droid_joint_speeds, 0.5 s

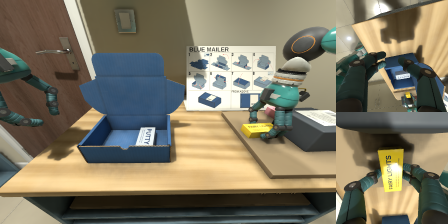R joints 62 61 -60 86 84 -81 -149, 481 -303 37, -7 7 -100, -99 -9 7, 42, tips 0 -30 146, 12 29 147, -12 28 147. L joints 51 77 -43 106 95 -79 -158, 429 306 125, 1 -25 -97, 97 -24 7, 26, tips 0 22 145, 12 -21 147, -12 -20 147. Torso joints 479. Base. Head 0 31. Camera 198 0 276, 85 0 -52, 0 -100 0

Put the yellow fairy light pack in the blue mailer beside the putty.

[0.07, 0.07, 0.05, 0.09, 0.07, -0.11, 0.04, 0.82, 0.000, 0.017, -0.005, 0.000, -0.013, -0.004, 0.000, -0.011, -0.003, 0.00, 0.00, 0.00, 0.00, 0.00, 0.00, 0.00, 0.80, 0.000, 0.000, 0.000, 0.000, 0.000, 0.000, 0.000, 0.000, 0.000, 0.000, 0.000, 0.000, 0.000, 0.00, 0.00]
